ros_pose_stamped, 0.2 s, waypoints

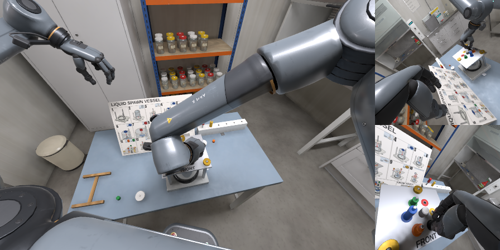R 369 47 215, 2 -2 -100, 92 -40 3, 7, tips 16 36 123, 24 57 124, 6 61 124, -14 43 56. L 523 421 412, 0 0 -100, -34 94 0, 40, tips 16 -18 123, 26 -75 125, 6 -75 125, -13 -40 67. Base. Head 10 48. Camera 128 15 671, 66 12 -74, 18 -98 0
right_pose: {position: {x: 0.3691, y: 0.0470, z: 0.2153}, orientation: {x: 0.837, y: 0.547, z: 0.001, w: 0.014}}
right_gripper: {position: 0.0068}
right_thumb: {thumb_x: 0.0161, thumb_y: 0.0355, thumb_z: 0.1231}
right_index: {index_x: 0.0244, index_y: 0.0570, index_z: 0.1241}
right_middle: {middle_x: 0.0056, middle_y: 0.0606, middle_z: 0.1245}
right_ring: {ring_x: -0.0136, ring_y: 0.0431, ring_z: 0.0559}
left_pose: {position: {x: 0.5228, y: 0.4214, z: 0.4118}, orientation: {x: 0.173, y: -0.985, z: 0.001, w: 0.001}}
left_gripper: {position: 0.0399}
left_thumb: {thumb_x: 0.0165, thumb_y: -0.0184, thumb_z: 0.1234}
left_index: {index_x: 0.0261, index_y: -0.0747, index_z: 0.1247}
left_middle: {middle_x: 0.0056, middle_y: -0.0748, middle_z: 0.1249}
left_ring: {ring_x: -0.0131, ring_y: -0.0404, ring_z: 0.0665}
base: {forward: 0.0000, left: 0.0000, turn_left: 0.000}
head: {pan: 0.179, tilt: 0.839}

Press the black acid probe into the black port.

right_pose: {position: {x: 0.3693, y: 0.0463, z: 0.2152}, orientation: {x: 0.833, y: 0.553, z: 0.002, w: 0.014}}
right_gripper: {position: 0.0000}
right_thumb: {thumb_x: 0.0166, thumb_y: 0.0395, thumb_z: 0.1216}
right_index: {index_x: 0.0244, index_y: 0.0555, index_z: 0.1231}
right_middle: {middle_x: 0.0056, middle_y: 0.0586, middle_z: 0.1235}
right_ring: {ring_x: -0.0135, ring_y: 0.0431, ring_z: 0.0558}
left_pose: {position: {x: 0.5226, y: 0.4208, z: 0.4117}, orientation: {x: 0.173, y: -0.985, z: 0.001, w: 0.001}}
left_gripper: {position: 0.0403}
left_thumb: {thumb_x: 0.0166, thumb_y: -0.0176, thumb_z: 0.1232}
left_index: {index_x: 0.0259, index_y: -0.0749, index_z: 0.1247}
left_ring: {ring_x: -0.0133, ring_y: -0.0404, ring_z: 0.0666}
